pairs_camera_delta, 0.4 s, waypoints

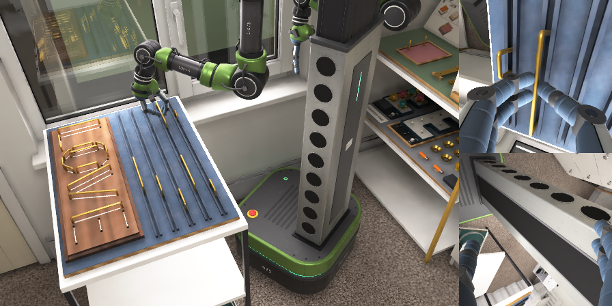R 309 -337 1622, 37 93 0, 69 -28 -67, 126, tips 0 -75 146, 12 74 147, -12 74 147. L -248 -149 1565, 34 62 71, -87 50 -2, 2, tips 0 10 146, 12 -9 148, -12 -9 148. Base. Camera 1754, -5 -75 -67

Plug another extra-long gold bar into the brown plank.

R: position x=+0 y=+0 z=+0 rotation rx=+0.0 ry=+0.1 rz=-0.1 | L: position x=-2 y=-18 z=-16 grip=-2 thumb thumb_x=+0 thumb_y=-11 thumb_z=-7 index index_x=+0 index_y=+9 index_z=-4 middle middle_x=+0 middle_y=+9 middle_z=-4 | base forward=+0 left=+0 turn_left=+0.0
